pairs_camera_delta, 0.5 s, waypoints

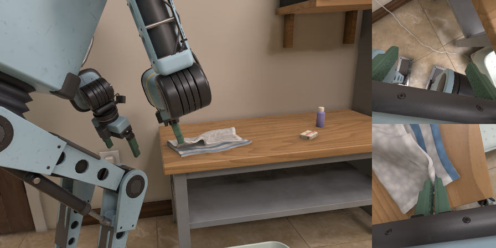R -18 50 926, 33 90 29, 3 30 -95, 5. L -203 78 893, 20 78 60, 83 18 -52, 110. Camera 822, -6 -95 -29

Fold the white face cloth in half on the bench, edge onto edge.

R: position x=+4 y=+24 z=-3 grip=+2
